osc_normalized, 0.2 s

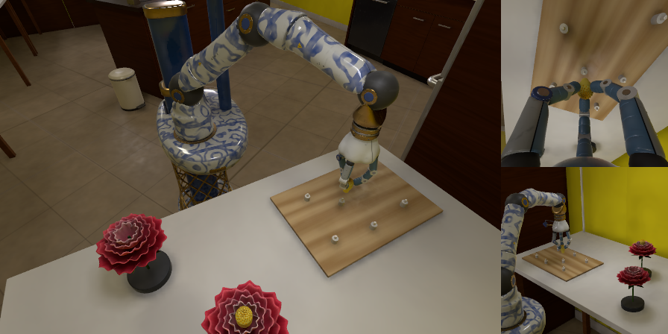R 530 329 111, 1 0 -100, 100 3 1, 19, tips 0 -16 146, 16 9 145, -16 9 146. Base. Camera 902 -59 619, -69 22 -69, 33 94 -3

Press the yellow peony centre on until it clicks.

[0.000, 0.000, 0.000, 0.000, 0.000, 0.000, 0.94, 0.000, 0.000, 0.000, 0.000, 0.000, 0.000, 0.000, 0.000, 0.000, 0.000, 0.000, 0.000]
